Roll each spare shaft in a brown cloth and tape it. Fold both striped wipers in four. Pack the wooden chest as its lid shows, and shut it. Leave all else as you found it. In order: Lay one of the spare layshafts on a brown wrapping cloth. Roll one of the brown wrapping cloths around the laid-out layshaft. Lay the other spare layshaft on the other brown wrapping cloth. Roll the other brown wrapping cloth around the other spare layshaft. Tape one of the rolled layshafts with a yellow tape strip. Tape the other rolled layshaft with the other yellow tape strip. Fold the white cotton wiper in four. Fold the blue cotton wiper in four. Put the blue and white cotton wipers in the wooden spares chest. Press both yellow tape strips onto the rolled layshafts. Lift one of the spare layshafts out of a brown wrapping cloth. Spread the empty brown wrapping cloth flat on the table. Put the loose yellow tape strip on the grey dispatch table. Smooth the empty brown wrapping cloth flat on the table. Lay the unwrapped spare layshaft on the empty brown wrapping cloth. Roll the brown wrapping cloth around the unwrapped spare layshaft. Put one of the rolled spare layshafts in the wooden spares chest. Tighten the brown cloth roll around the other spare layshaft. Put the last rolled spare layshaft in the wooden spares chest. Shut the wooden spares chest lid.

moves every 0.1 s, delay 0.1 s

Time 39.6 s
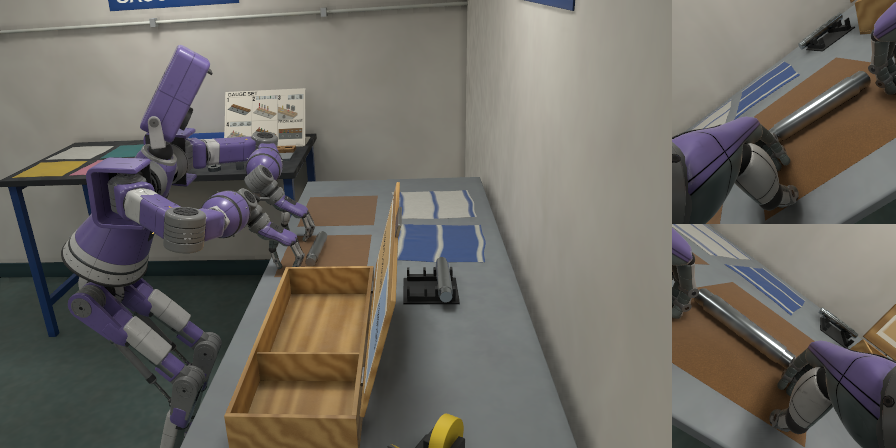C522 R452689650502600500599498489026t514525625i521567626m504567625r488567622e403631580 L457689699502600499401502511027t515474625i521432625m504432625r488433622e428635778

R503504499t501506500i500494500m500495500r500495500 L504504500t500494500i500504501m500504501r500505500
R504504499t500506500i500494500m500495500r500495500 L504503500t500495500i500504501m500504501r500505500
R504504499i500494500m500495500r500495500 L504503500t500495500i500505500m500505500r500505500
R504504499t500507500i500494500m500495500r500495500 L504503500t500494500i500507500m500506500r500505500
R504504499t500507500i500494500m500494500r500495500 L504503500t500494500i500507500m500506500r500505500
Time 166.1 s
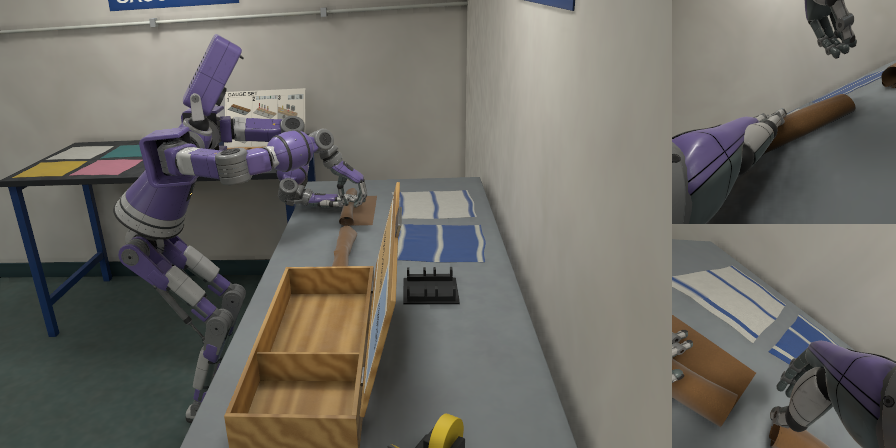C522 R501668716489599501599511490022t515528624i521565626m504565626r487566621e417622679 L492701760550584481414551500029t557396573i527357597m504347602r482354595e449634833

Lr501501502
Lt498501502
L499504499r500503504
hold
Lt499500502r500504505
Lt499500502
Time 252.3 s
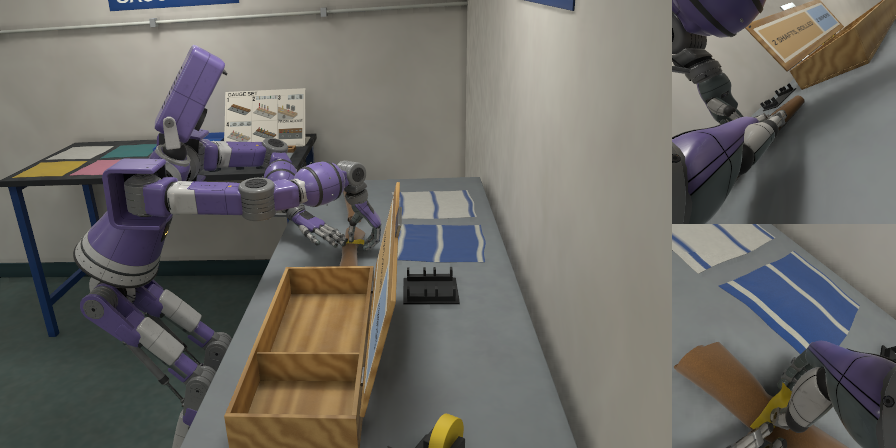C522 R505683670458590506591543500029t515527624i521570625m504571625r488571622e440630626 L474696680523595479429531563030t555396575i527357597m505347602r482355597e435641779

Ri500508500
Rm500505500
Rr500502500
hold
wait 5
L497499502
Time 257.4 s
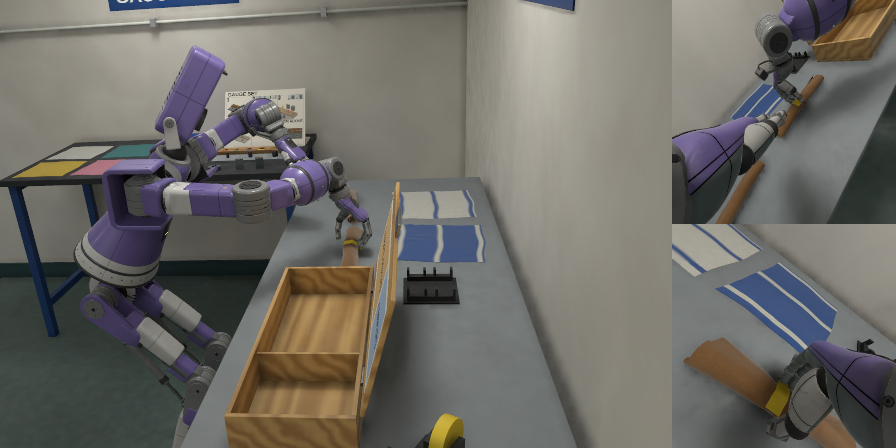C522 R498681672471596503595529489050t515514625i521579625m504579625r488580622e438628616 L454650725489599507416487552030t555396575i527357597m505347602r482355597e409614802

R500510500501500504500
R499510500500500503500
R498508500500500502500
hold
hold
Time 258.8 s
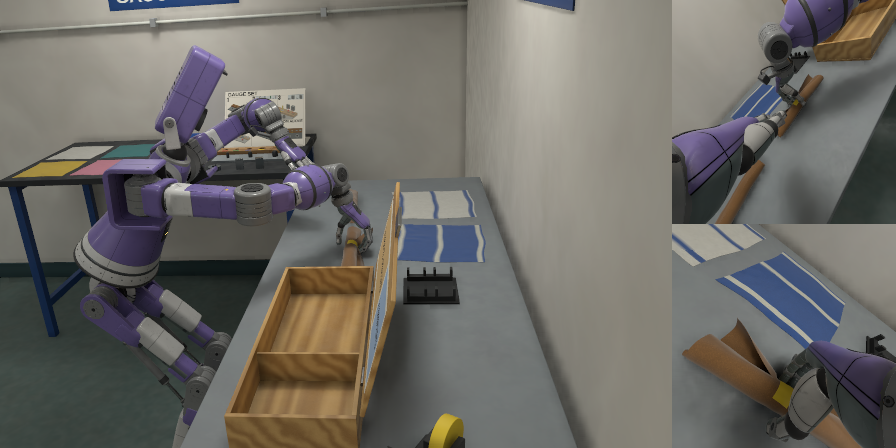C522 R498686672468595504594532490050t515514625i521579625m504579625r488580622e438631617 L454650725489599507416487552030t555396575i527357597m505347602r482355597e409614802

R500503499
hold
hold
hold
Rt502514500i500493501m500493501
hold
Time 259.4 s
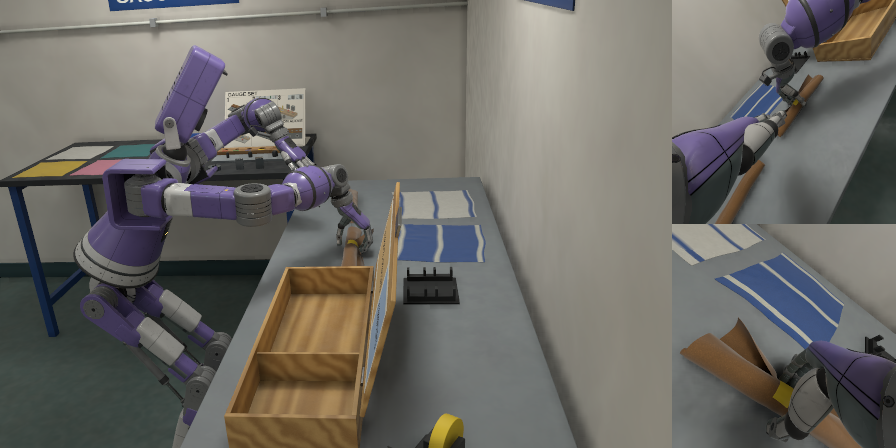C522 R499686671469595503595531490047t515517625i521578625m504578626r488580622e438631617 L454650725489599507416487552030t555396575i527357597m505347602r482355597e409614802

Ri500493501m500492501
Ri500491500m500491499
Ri500490499m500490498
Rm500491498
hold
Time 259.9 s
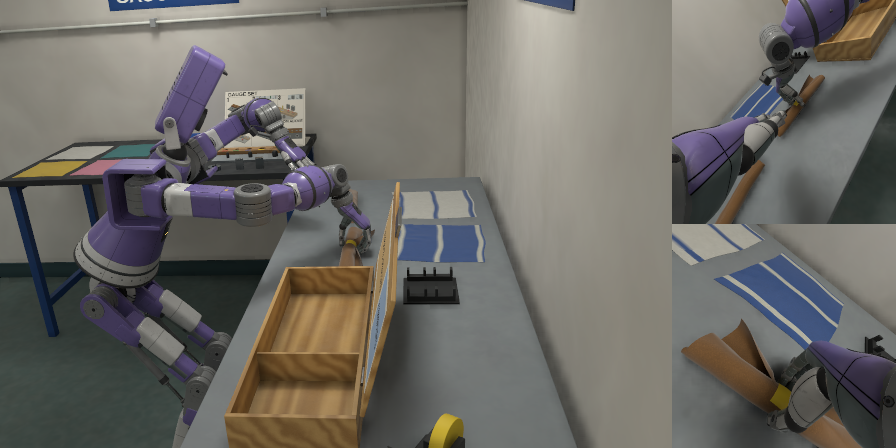C522 R499686671469595503595531490035t517522626i521572627m504571627r488580622e438631617 L454650725489599507416487552030t555396575i527357597m505347602r482355597e409614802

R499501500
hold
hold
R497499500
R495498501
R492498501
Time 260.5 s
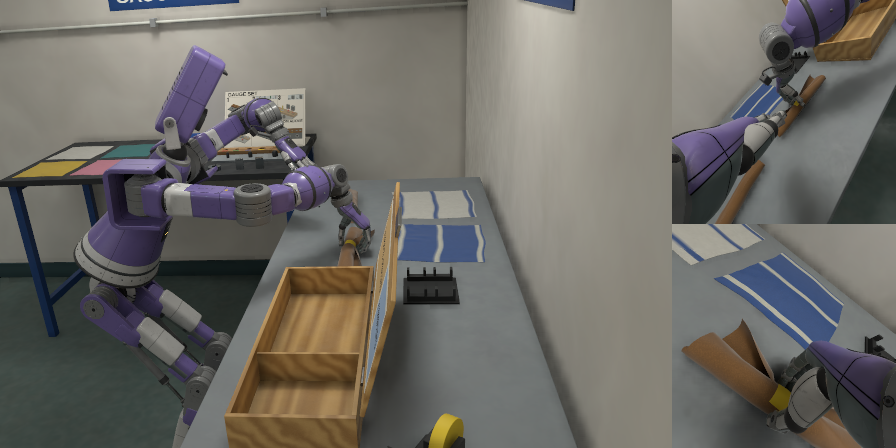C522 R498686671469595503594531490035t517521626i521571626m504570627r488580622e438631617 L454650725489599507416487552030t555396575i527357597m505347602r482355597e409614802

R490498502
R486498502
R484499502
R484499502
R484499503
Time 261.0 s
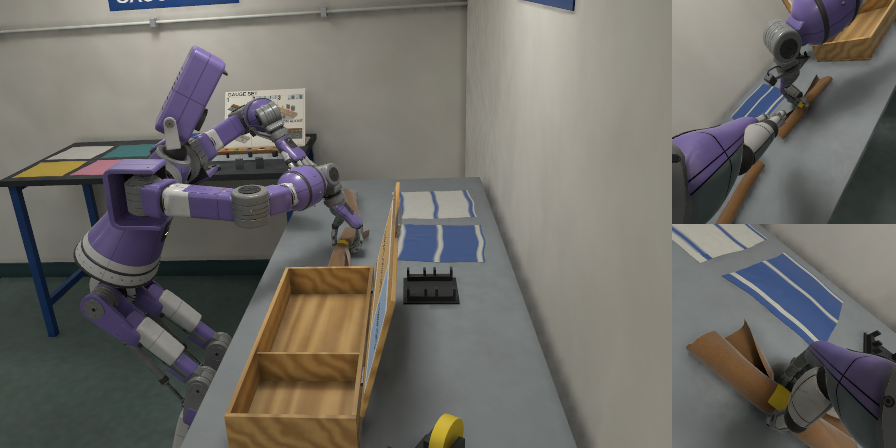C522 R492686672469595503595531489034t517522626i521571626m504570627r488580622e437631613 L454650725489599507416487552030t555396575i527357597m505347602r482355597e409614802

R484499503
R484500503
R484501502
R484501502
R485502502
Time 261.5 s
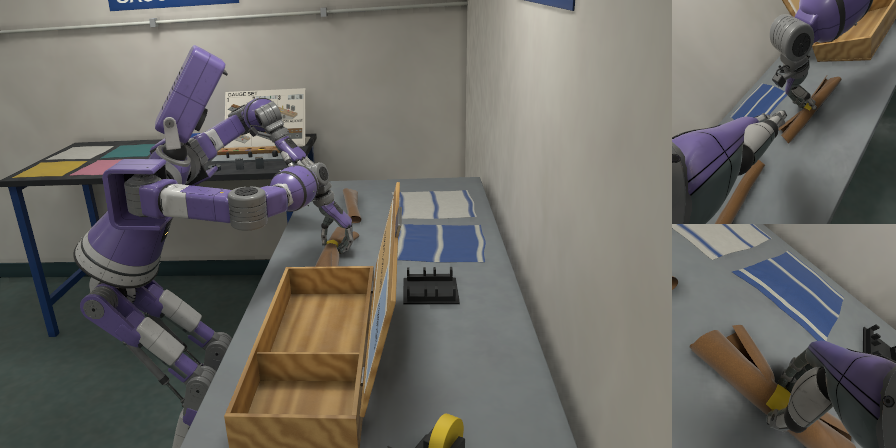C522 R484685673469595503595531489032t517523625i521570626m504569626r488580622e435631609 L454650725489599507416487552030t555396575i527357597m505347602r482355597e409614802

R487502502501499502500
R491503502501498503500
R494504501500498504500
R496504501
R498504501500499502500
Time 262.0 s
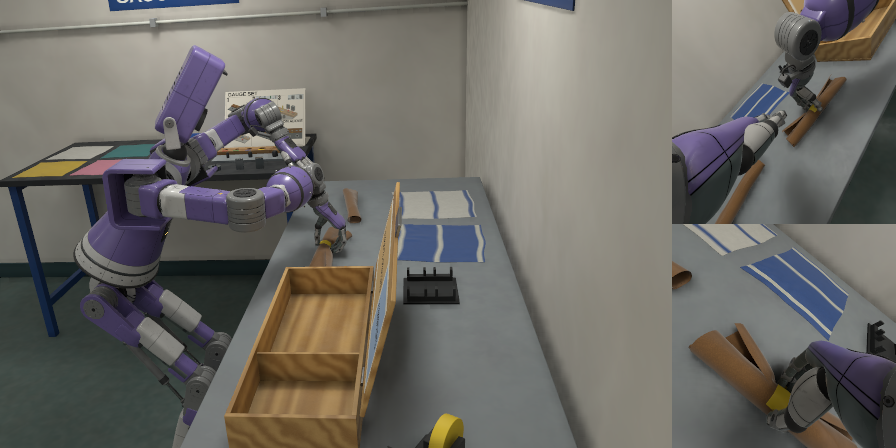C522 R480685673467594503594534491032t517522625i521570626m504569626r488580622e435631608 L454650725489599507416487552030t555396575i527357597m505347602r482355597e409614802

Rt500507499
Rt500512498
Rt500518496
Rt500522495
Rt498499499i499502499m501503499r500493500
Rt497492499i499508499m501510499r500498500
Rt497484498i499513498m501516498r500504500
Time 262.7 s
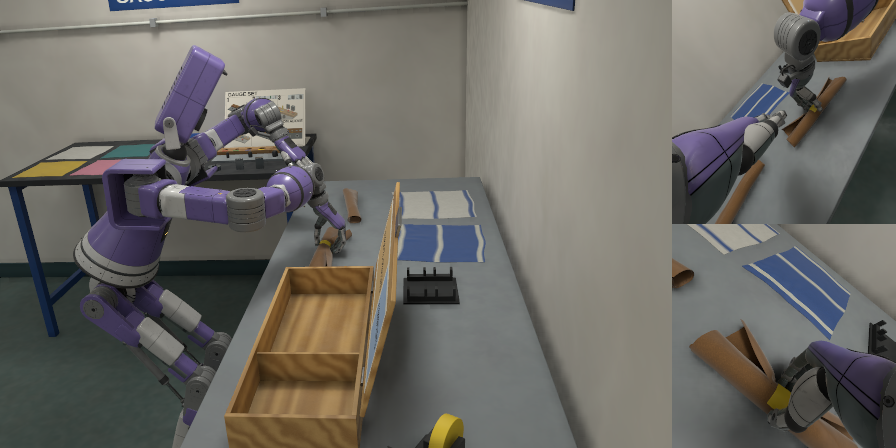C522 R480686673466594503594534492033t517523625i521572626m504571626r488576622e435631608 L454650725489599507416487552030t555396575i527357597m505347602r482355597e409614802

R500502500i500514499
Rt500493500i500508500m500508500 L500500500
Rt501499501i500500501m500500501
Rt501502501m499497501
R500499500i500497500
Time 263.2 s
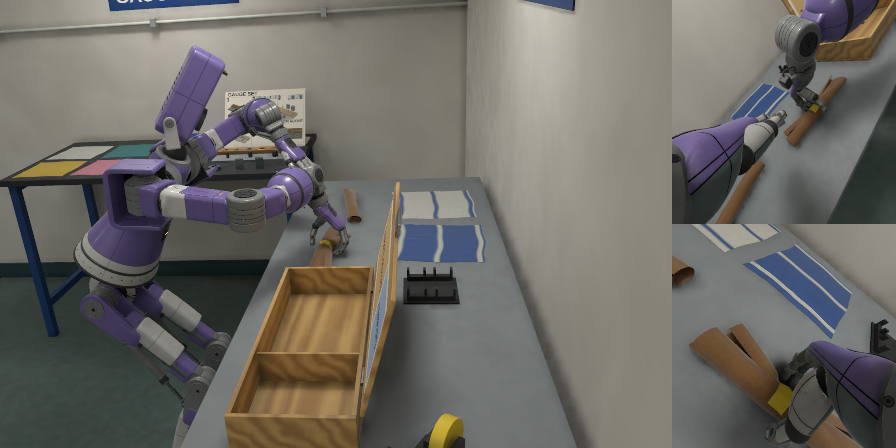C522 R480686673465594503593535492061t514510624i521585625m505585625r488582622e435631608 L454650725489599507416487552030t555396575i527357597m505347602r482355597e409614802

hold
hold
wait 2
R500494500500500499500
R500488500500501498500
R500479500500502497500
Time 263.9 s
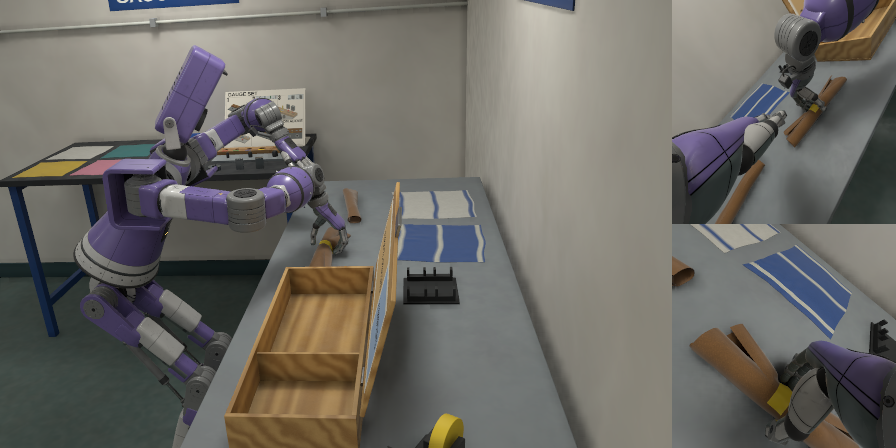C522 R480685673466594503594534492056t515511624i521582625m504582625r488582622e435631608 L454650725489599507416487552030t555396575i527357597m505347602r482355597e409614802

R500473499499502496500
R500468494499501495500
R500465489499500495500
R500467482499500495500
R501468477500500495500
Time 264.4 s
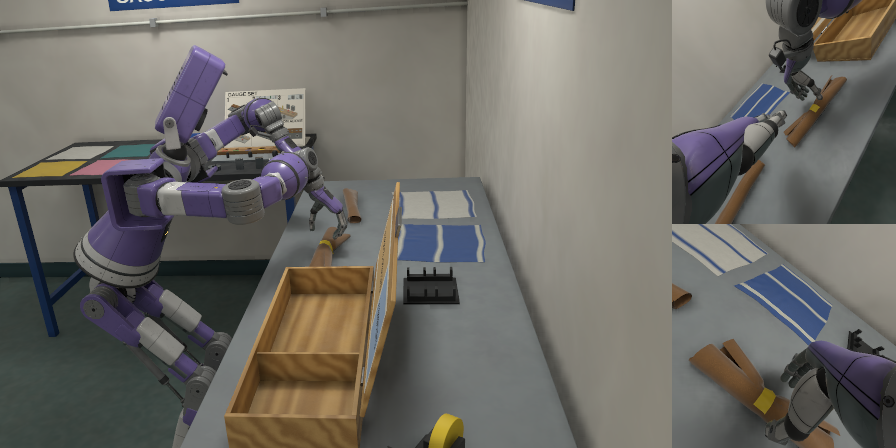C522 R480670670474597502596526490056t515511624i521582625m504582625r488582622e433622603 L454650725489599507416487552030t555396575i527357597m505347602r482355597e409614802

R501472472500500496500
R501473470499500496500
R500475470499500496500
R500475471499500495500
R499475469499500495500
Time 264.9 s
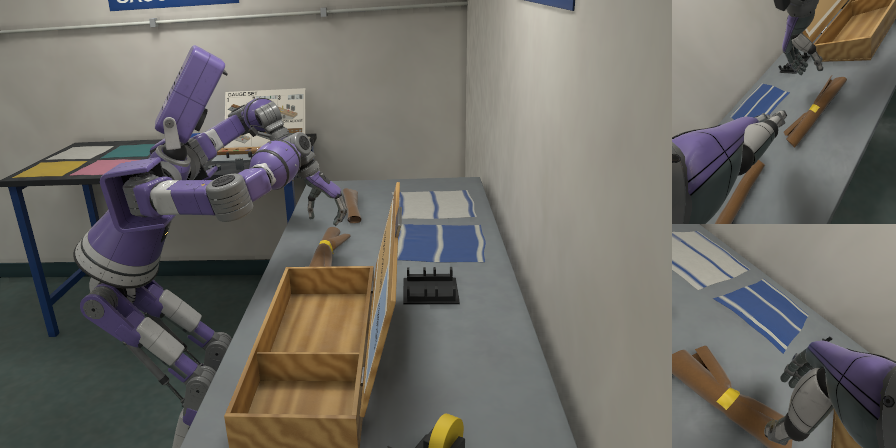C522 R481657657481598502598519490056t515511624i521582625m504582625r488582622e427618595 L454650725489599507416487552030t555396575i527357597m505347602r482355597e409614802

R499477470499500496500
R499480472499500497500
R500483475499500497500
R499488480500500497500
R499492486500500498500
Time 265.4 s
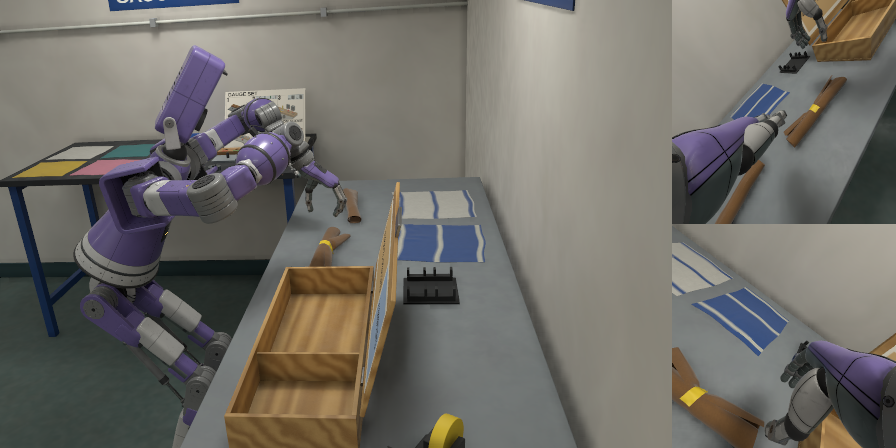C522 R482645643489599501599511490056t515511624i521582625m504582625r488582622e419614586 L454650725489599507416487552030t555396575i527357597m505347602r482355597e409614802

R500496493
hold
hold
R500500500
hold
B496495499
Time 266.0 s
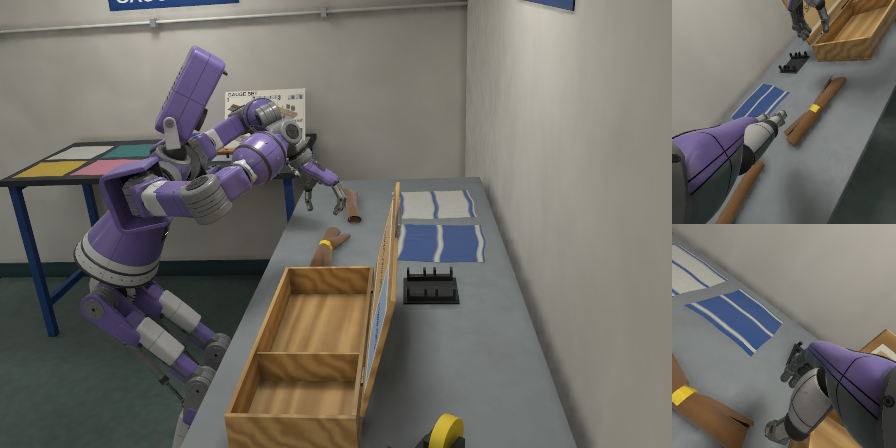C522 R482643639491600501599509490056t515511624i521582625m504582625r488582622e417614583 L454650725489599507416487552030t555396575i527357597m505347602r482355597e409614802

B490488499
B484479498
L497499498501500500500 B479472497
B476469497
B476469497
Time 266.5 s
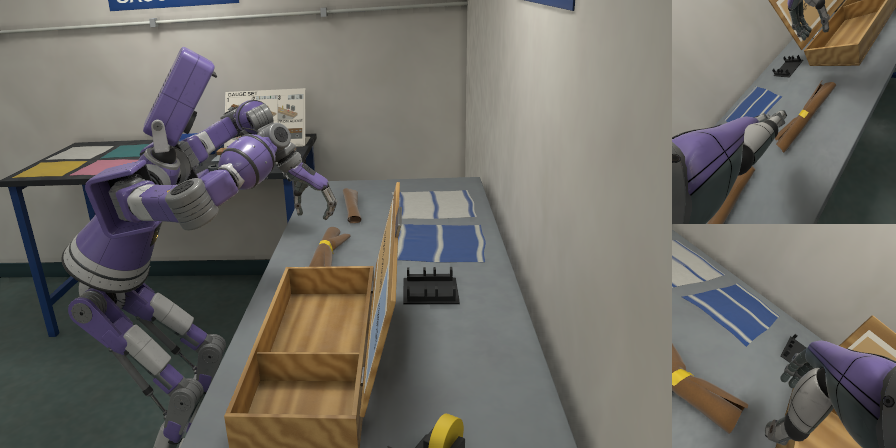C522 R474643629491600501599509489056t515511624i521582625m504582625r488582622e410614576 L446650716488599508416486552030t555396575i527357597m505347602r482355597e404614795

L501500501 B477472497
B482477497
B489486498
hold
hold
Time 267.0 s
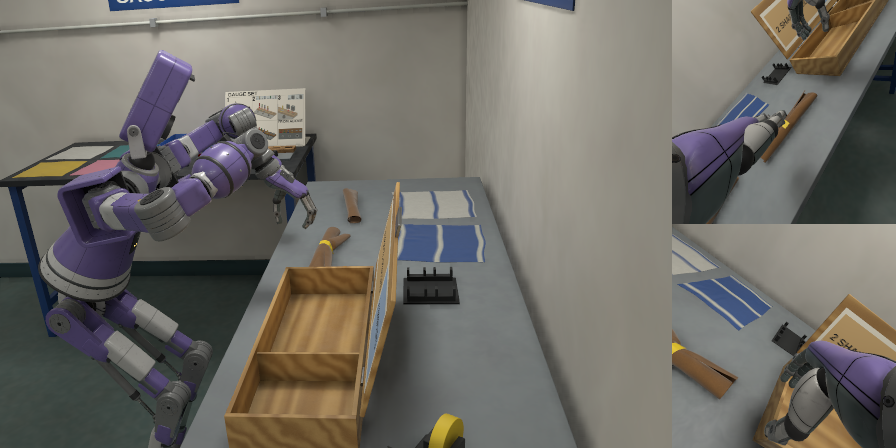C522 R462643617491600502599509488056t515511624i521582625m504582625r488582622e397614563 L436650703489599508416486553030t555396575i527357597m505347602r482355597e393613782

hold
hold
hold
hold
hold
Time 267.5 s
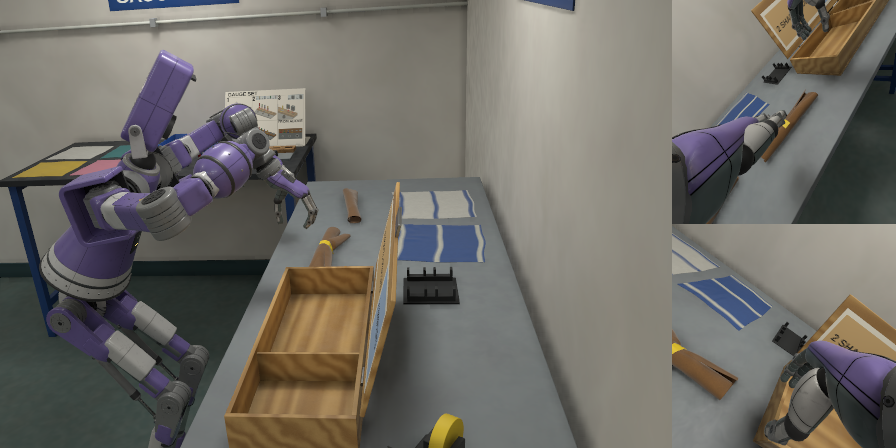C522 R463643618491600501599509488056t515511624i521582625m504582625r488582622e398614564 L436650704489599508416486553030t555396575i527357597m505347602r482355597e394613782

L501501500
L503502497499499499500
L505505493498498498500
L509509489497497496500
L513513486496496495500
L515516482494495494500
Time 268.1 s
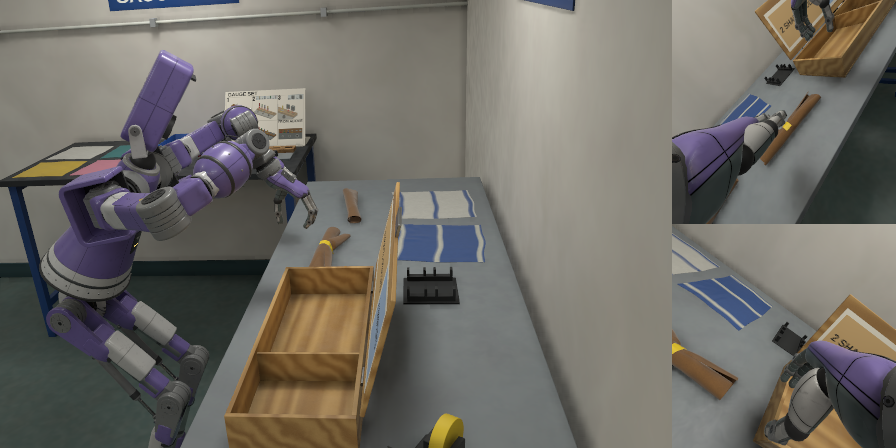C522 R463643618491600501599509488056t515511624i521582625m504582625r488582622e397614563 L439652702491599505415490551030t555396575i527357597m505347602r482355597e395614781

L516519480493494493500
L516521478493494492500
L515522478493494491500
L513522479493494491500
L512524479493493492500
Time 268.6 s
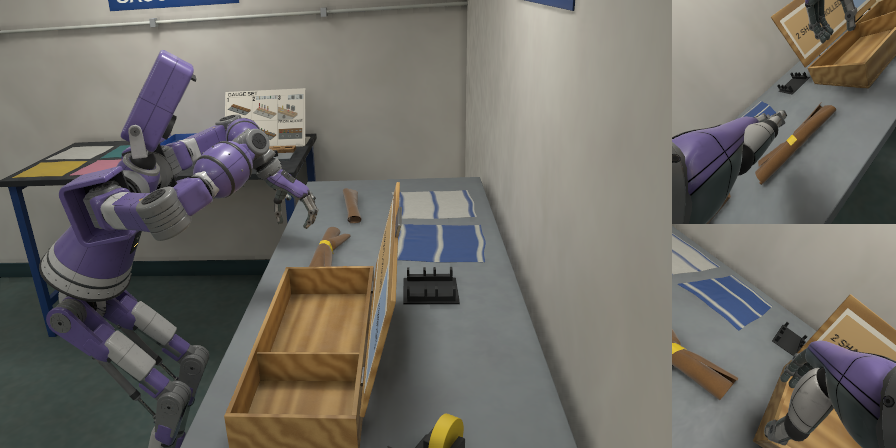C522 R463643618491600501599509488056t515511624i521582625m504582625r488582622e397614563 L449663690506600494409508541030t555396575i527357597m505347602r482355597e403619776

L511525478493493492500e517513486
L510526478493493491500
L508526478493493490500
L505527479493492490500
L504527478493492490500
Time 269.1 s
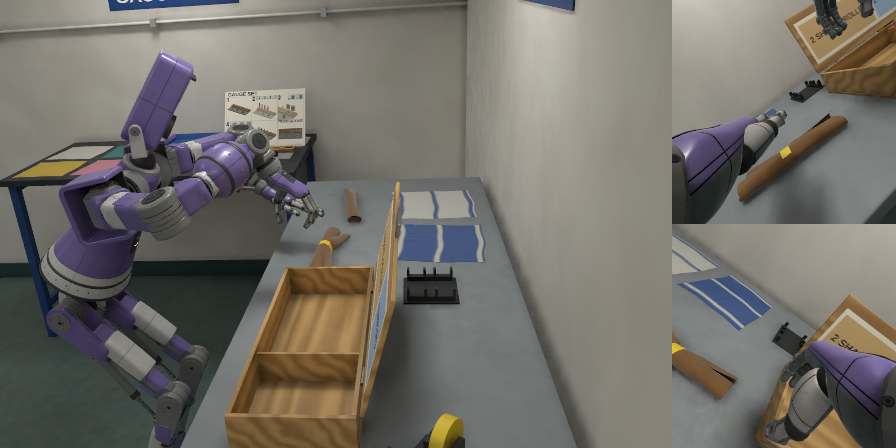C522 R463643618491600501599509488056t515511624i521582625m504582625r488582622e397614563 L455674680520597485407524529030t555396575i527357597m505347602r482355597e411626770

L503527478494492490500
L502528479495492490500e515531472
L501529482494492490500e511532473
L499528487495494491500e505531478
L498527491496495492500e501529484
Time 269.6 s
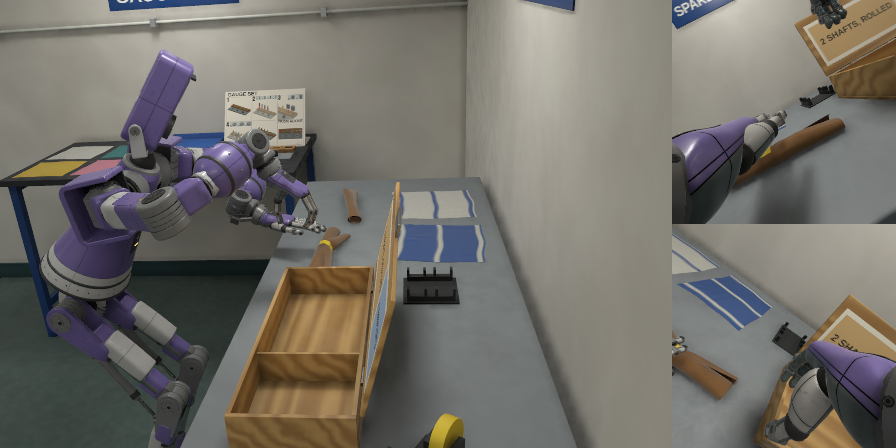C522 R463643618491600501599509488056t515511624i521582625m504582625r488582622e397614563 L457688670540590480410542513030t555396575i527357597m505347602r482355597e419642757

L499521495497497494500e499520489
L499515497498498497500
L500507499
L500503500500500499500
hold
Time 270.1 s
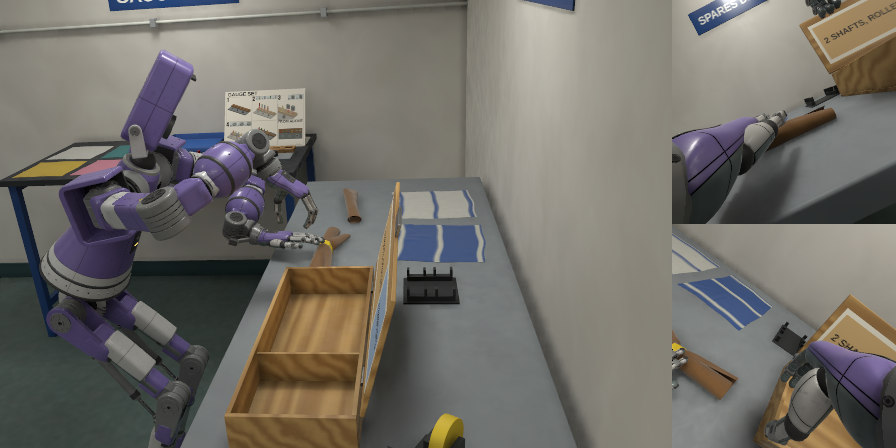C522 R463643618491600501599509488056t515511624i521582625m504582625r488582622e397614563 L457698667548585478414550506030t555396575i527357597m505347602r482355597e419652752

L500500500500500500500
L500500500
L500502500
L500505500
L500506500
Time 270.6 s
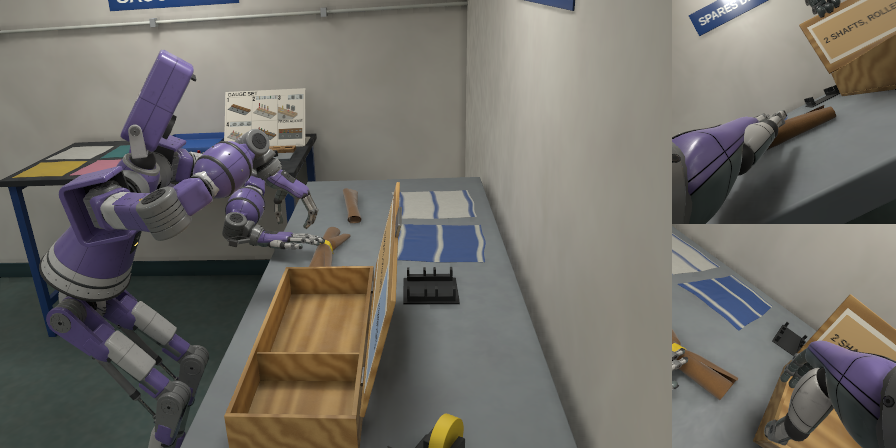C522 R463643618491600501599509488056t515511624i521582625m504582625r488582622e397614563 L457699667549585478414551506030t555396575i527357597m505347602r482355597e419652752

L500506500
hold
Lr500502503
hold
Lr499503504
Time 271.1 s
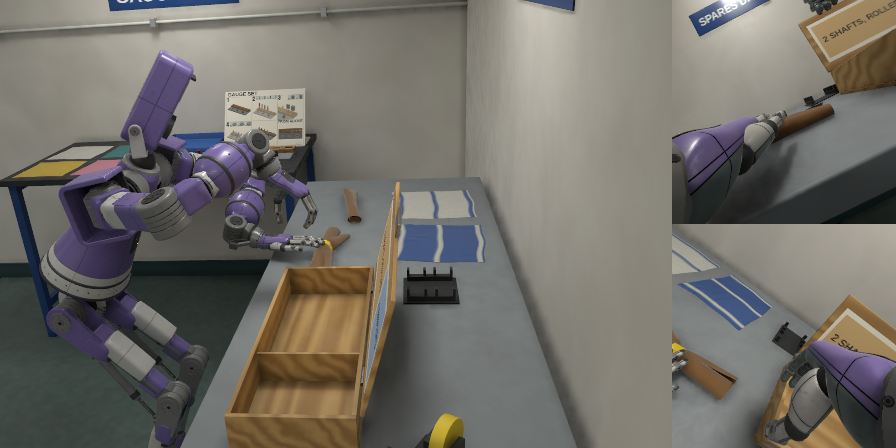C522 R463643618491600501599509488056t515511624i521582625m504582625r488582622e397614563 L457700667549584479415552506030t555396575i527357597m505346601r483353595e419653752

Lr499504505
L502501500m499502502
L504501499r499504505
L507500499r499505506
L509500498
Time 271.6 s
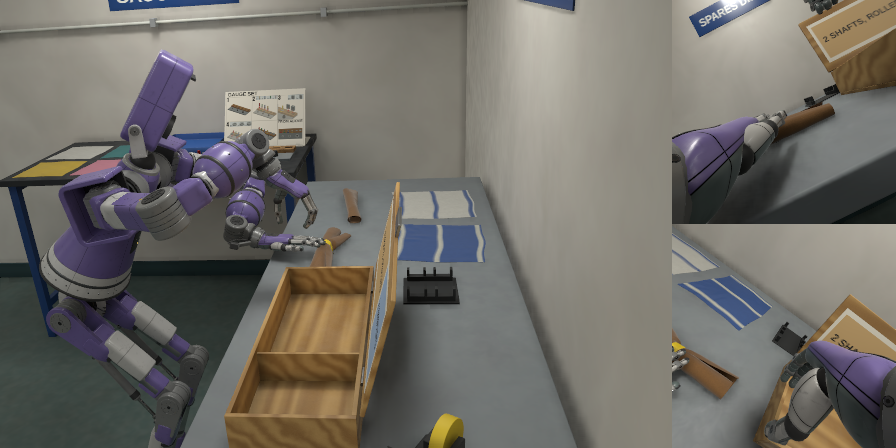C522 R463643618491600501599509488056t515511624i521582625m504582625r488582622e397614563 L458700666550584479415552506030t555396575i527357597m504347602r483353596e419653751

L511500498r499504504
L513501497
L514501497m500499500r499505506e504494497
L515502497r499506506
L515502497r499506506
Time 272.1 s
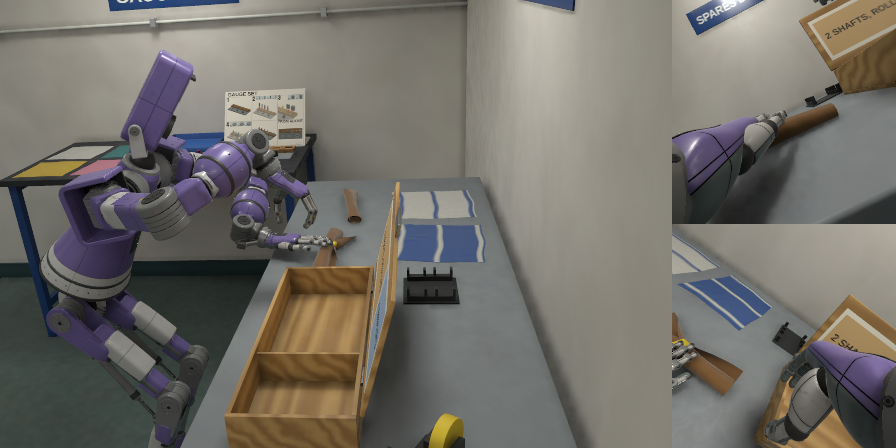C522 R463643618491600501599509488056t515511624i521582625m504582625r488582622e397614563 L465700665550584479415552506030t555396575i527357597m504346602r482355597e421651750

L514503497r499505505
L513503497
L514503497
L514503496
L514503496r500503503
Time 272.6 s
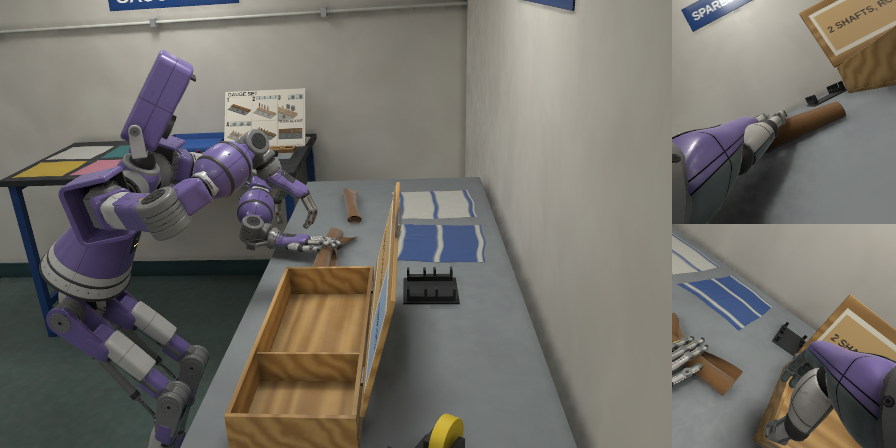C522 R463643618491600501599509488056t515511624i521582625m504582625r488582622e397614563 L471700664549584479414552506030t555396575i527357597m504346602r482357599e421651749

L514503497r500502502e503497495
L514503497r501501501e503496495
L513504497r501500500e503497495
L512503497r501499500
L509503498r500498499
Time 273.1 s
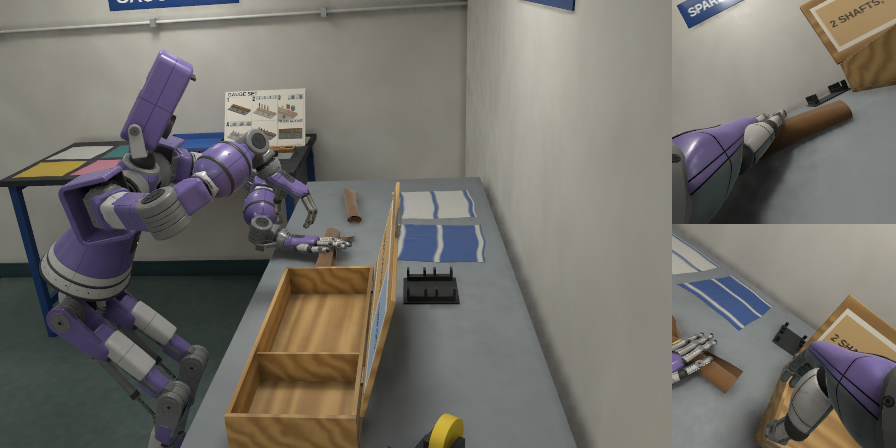C522 R463643618491600501599509488056t515511624i521582625m504582625r488582622e397614563 L478701663550584478415552506029t556396574i527357597m504346602r482357600e423650746

L507503499t499500501r500499499
L504504499
Lr501504505
Lr500499499
Lr500498497
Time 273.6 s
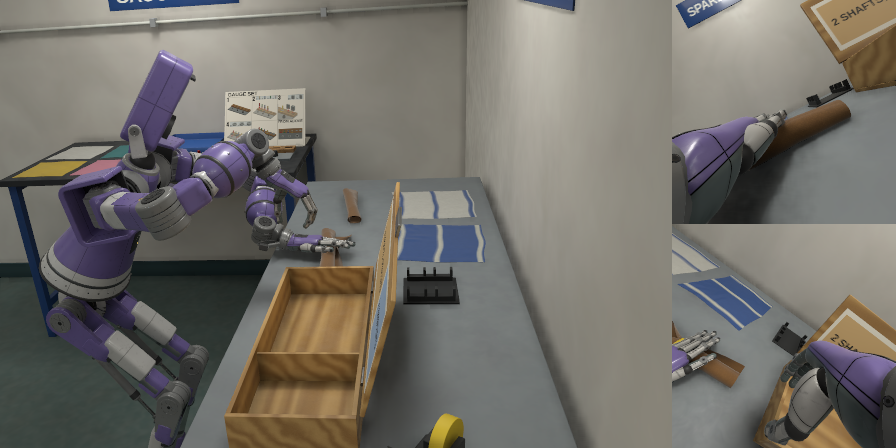C522 R463643618491600501599509488056t515511624i521582625m504582625r488582622e397614563 L480701663550584479415552506029t556396574i527357597m504346602r483357600e423650745

hold
Lt499500501r500499498
hold
Lr500498497
Lr500498496
Lr500498496
Lr500498496
Lt498500501r500499496
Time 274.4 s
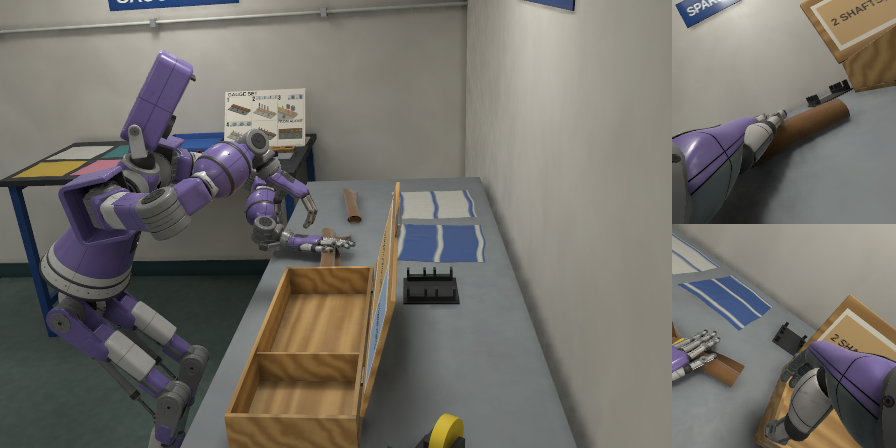C522 R463643618491600501599509488056t515511624i521582625m504582625r488582622e397614563 L480701662550584479415552506029t556396574i527357597m504346602r483356598e423650745

L501504500r500499495
L501500500r499498494
L500495501t499501502r499500500
L500488501r500500503
L498482502501500501500t500500501r500499501
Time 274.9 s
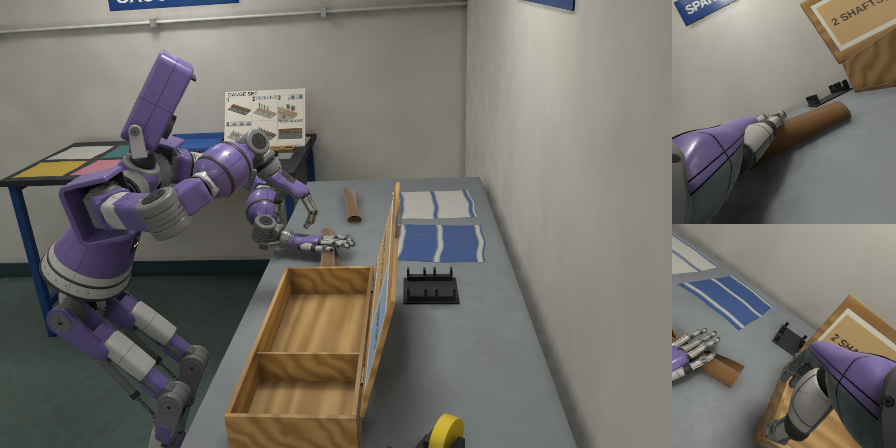C522 R463643618491600501599509488056t515511624i521582625m504582625r488582622e397614563 L479700663549585478414551506029t554396575i527357597m504346602r482354594e423650746

L494479505502501502500t501500499r501501502
L490480509504501503500t501500499e501482509
L488482513504500503500e500480511
L486485514504500503500r500501501e497485514
L486487516504501503500e495487514
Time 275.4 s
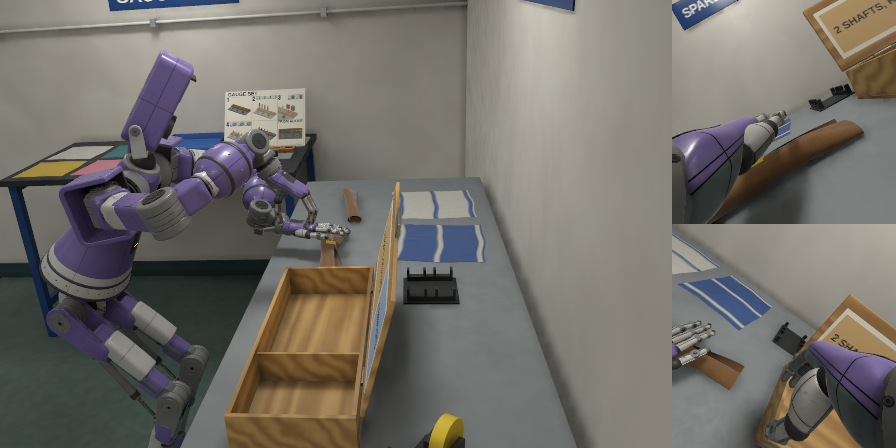C522 R463643618491600501599509488056t515511624i521582625m504582625r488582622e397614563 L474689667545588483412547509029t555396574i527357597m504346602r483355597e423641752

L486489517504501503500
L485490517502500503500
L484490517
L484491517501500502500
L485492517
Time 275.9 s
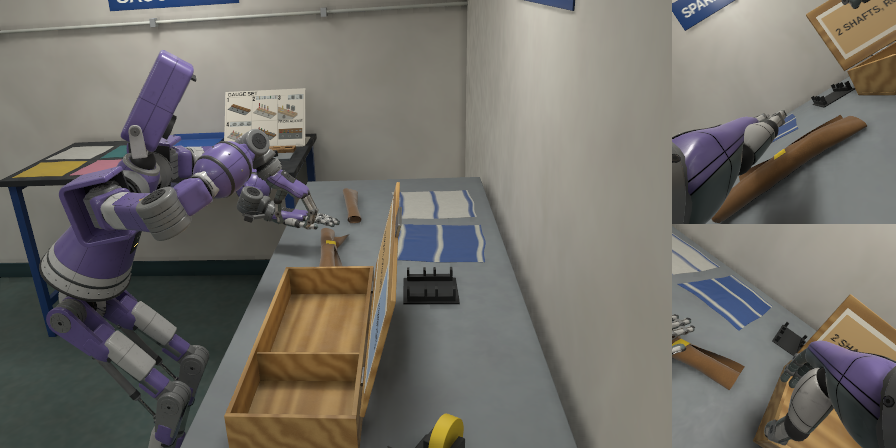C522 R463643618491600501599509488056t515511624i521582625m504582625r488582622e397614563 L466684676541590485410542511029t555396574i527357597m504346602r483355597e418637760

L486494516500500502500
L488496514
L491497510
L494498507
hold
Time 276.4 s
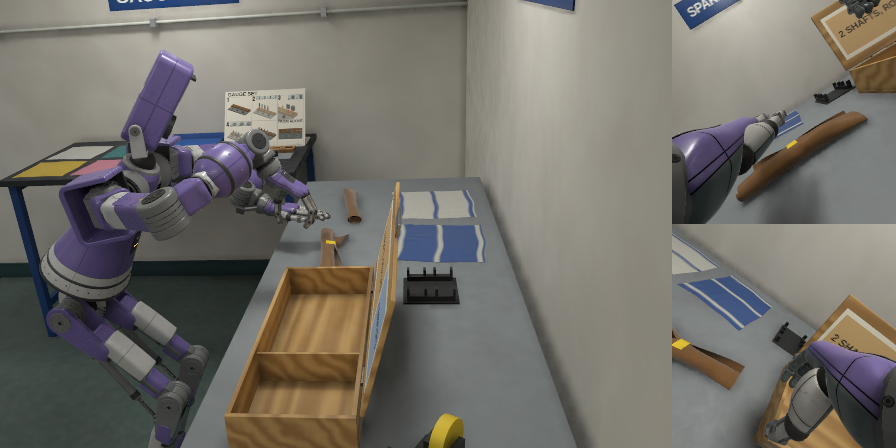C522 R463643618491600501599509488056t515511624i521582625m504582625r488582622e397614563 L460682682539591485409541511029t555396574i527357597m504346602r483355597e414636766

hold
hold
L501501496e504498495
L503502492500499500500e508499490
L505504487499497499500e512503483
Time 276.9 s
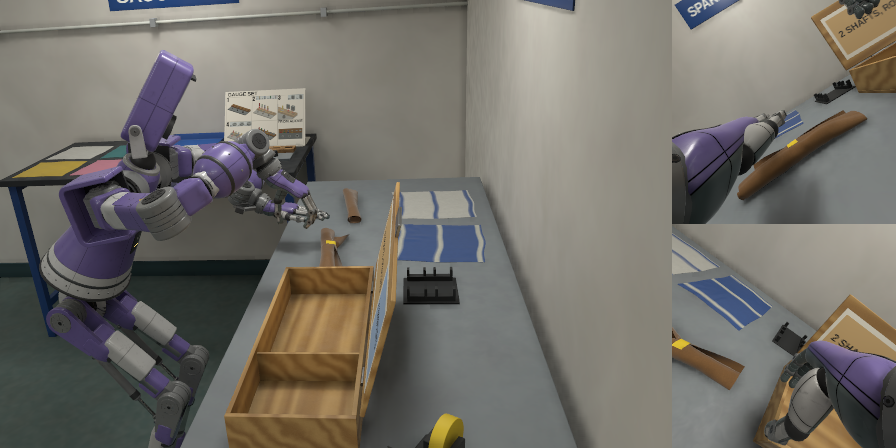C522 R463643618491600501599509488056t515511624i521582625m504582625r488582622e397614563 L460682681539591485409541511029t555396574i527357597m504346602r483355597e414635765

L506506484499496498500
L507509480498496497500
L509512478498495497500
L510514478498494497500
L510516480497494497500
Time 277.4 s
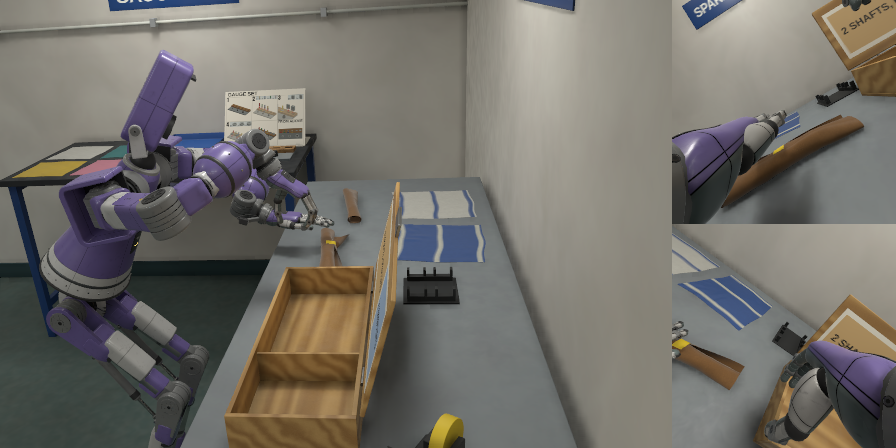C522 R463643618491600501599509488056t515511624i521582625m504582625r488582622e397614563 L464686672544589486410545503029t555396574i527357597m504346602r483355597e421640756

L511518483497494497500e508515475
L511519485498495496500
L510519488498496496500
L508519491498496497500
L505514494
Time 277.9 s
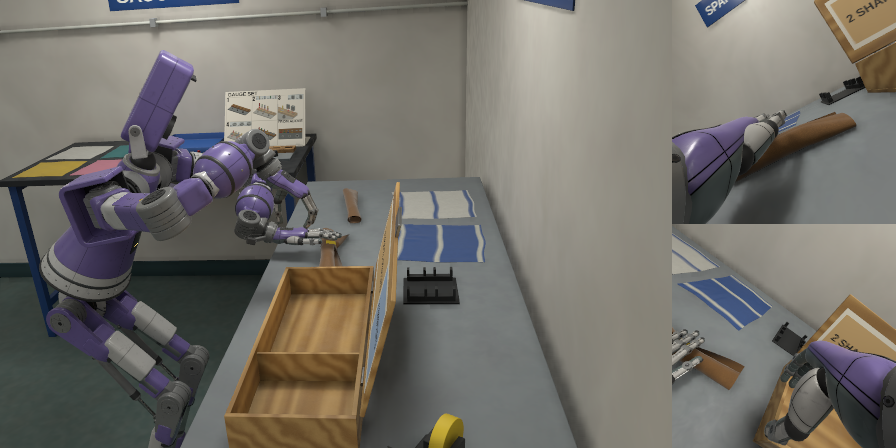C522 R463643618491600501599509488056t515511624i521582625m504582625r488582622e397614563 L470695665550586487414550493029t555396574i527357597m504346602r483355597e425648743

L503510497500498499500
L502505499
hold
hold
hold
L500503500
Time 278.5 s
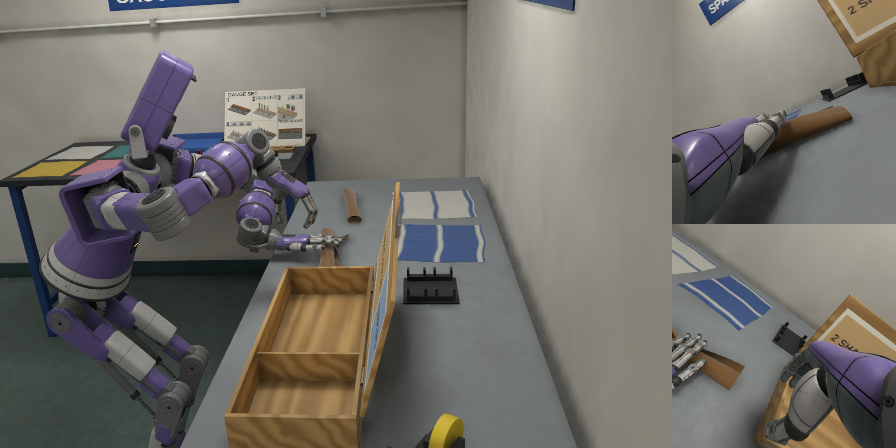C522 R463643618491600501599509488056t515511624i521582625m504582625r488582622e397614563 L472699663552585488414551490029t555396574i527357597m504346602r483355597e425652740

L500505500
L500507500
L500506499e500500498
L500505500e501499498
Lm501501500
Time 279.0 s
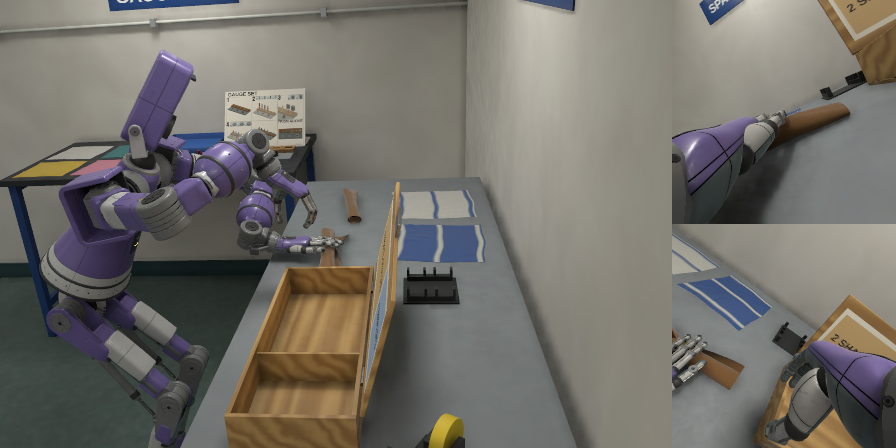C522 R463643618491600501599509488056t515511624i521582625m504582625r488582622e397614563 L472701663552584488415551490030t555396574i527357597m504345601r483354596e425652739

Lr500501502
Lm500504503r499502503
Lm500502500
L498504500m500503502r499503503
L497504499m500498496
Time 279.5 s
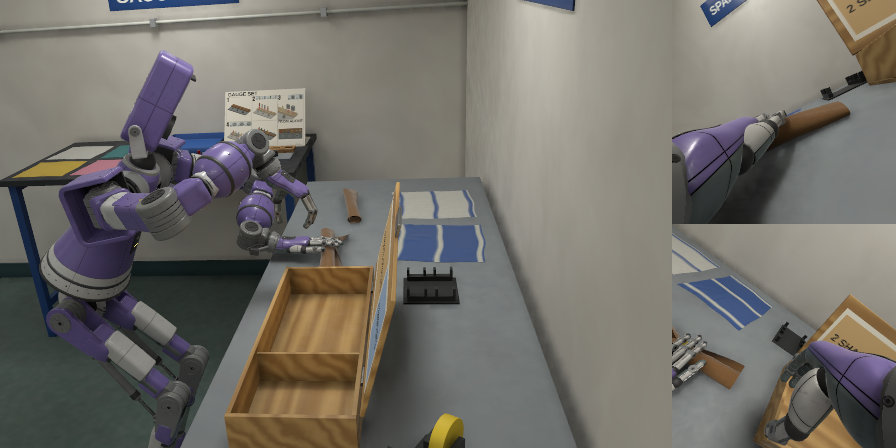C522 R463643618491600501599509488056t515511624i521582625m504582625r488582622e397614563 L472701664553584488415552490029t555396574i527357597m505348603r482353595e425652739

L495502500499500501500m500499498r499504505
L493502500m500499499
L491501500r500504505
L490501501m500500502r500505506
L490501501m500500501r500506507
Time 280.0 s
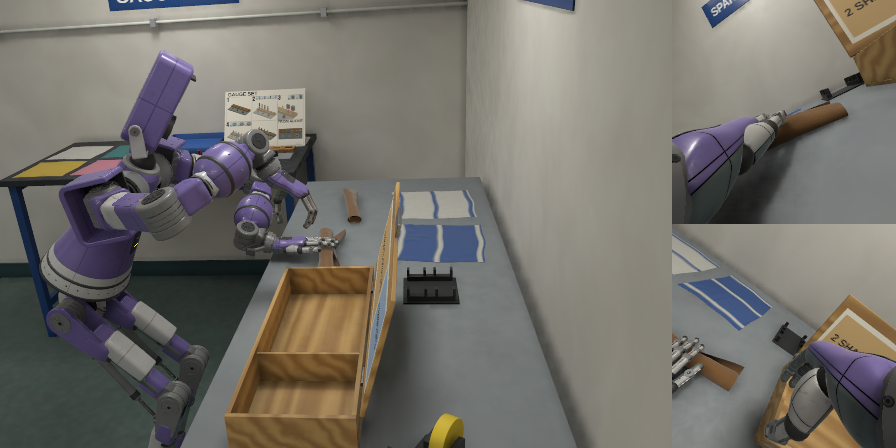C522 R463643618491600501599509488056t515511624i521582625m504582625r488582622e397614563 L469701663553584488415552490029t555396574i527357597m505347601r482353595e425653740

L490501501
L491502500m500499498
L491503500m499498498
L493503500
L495503500m500498497
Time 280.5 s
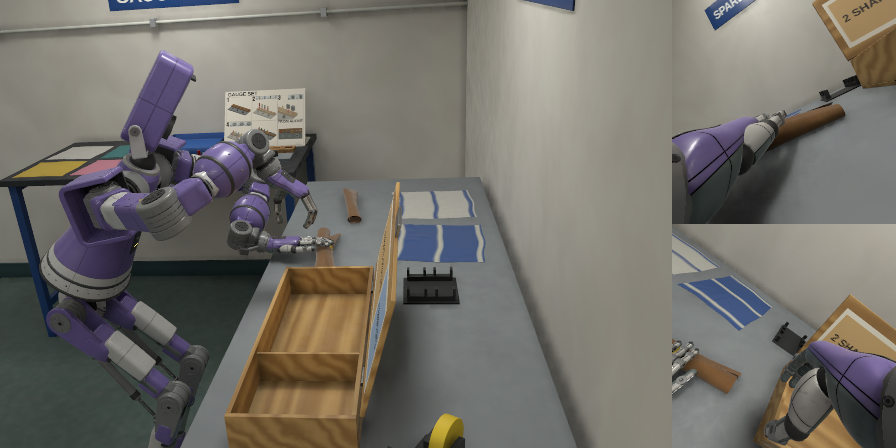C522 R463643618491600501599509488056t515511624i521582625m504582625r488582622e397614563 L464700663553584488415552490030t555396574i527357597m504346602r483354597e424654740

L497502501
Lm501500500r499505506
Lm500501501r498506506
Lr498506506
hold
